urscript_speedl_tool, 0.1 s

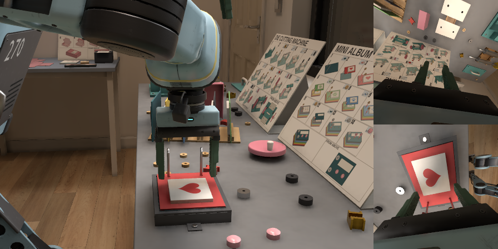R 1 292 706, 0 100 -1, -99 0 -11, 87. L 136 15 1398, 17 98 4, -20 0 98, 34. Base. Camera 348, 0 27 96, 100 0 0

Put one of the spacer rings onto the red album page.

speedl(in_tool([-0.003, -0.002, -0.241, 0.00, 0.00, 0.00]), a=5) # right
rq_move(54) # right
speedl(in_tool([0.000, 0.000, 0.000, 0.00, 0.00, 0.00]), a=5) # left
rq_move(177) # left
set_base([0.000, 0.000, 0.00])
